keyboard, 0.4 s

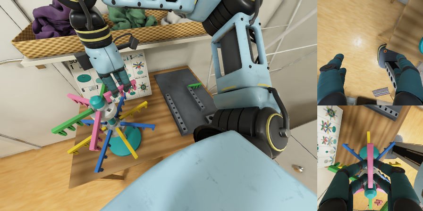R -124 234 232, 0 100 -2, 64 -2 -77, 6, tips 19 -11 130, 19 11 131, -19 11 130, -19 -11 130. L -483 336 -68, 0 100 0, 79 0 62, 112, tips 19 66 131, 19 -66 131, -19 -66 131, -19 66 131. Base. Head -38 54. Camera 573, 0 81 59, 100 0 0

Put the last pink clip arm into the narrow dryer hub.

R> f5 j1 x6
